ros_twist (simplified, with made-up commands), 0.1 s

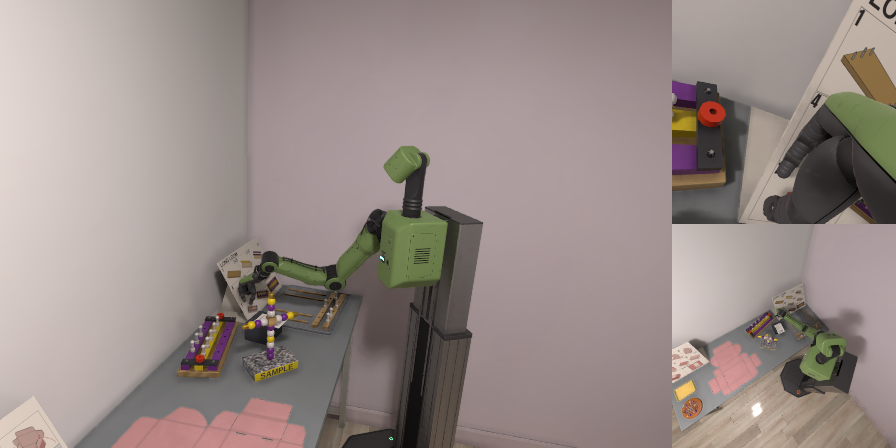R 552 -401 114, 0 0 -100, 65 -76 0, 9, tips 15 29 124, 15 64 125, 7 43 74, -10 40 66. Base. Camera 703 1189 895, -30 -92 -26, -95 29 6

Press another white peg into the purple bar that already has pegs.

twist: {linear: {x: 0.000, y: 0.000, z: 0.000}, angular: {x: 0.00, y: 0.00, z: 0.00}}
gripper: {position: 0.009}
thumb: {thumb_x: 0.000, thumb_y: 0.000, thumb_z: 0.000}
index: {index_x: 0.000, index_y: 0.000, index_z: 0.000}
middle: {middle_x: 0.000, middle_y: 0.000, middle_z: 0.000}
ring: {ring_x: 0.000, ring_y: 0.000, ring_z: 0.000}
cmd_vel: {linear: {x: -0.009, y: 0.000}, angular: {z: -0.54}}
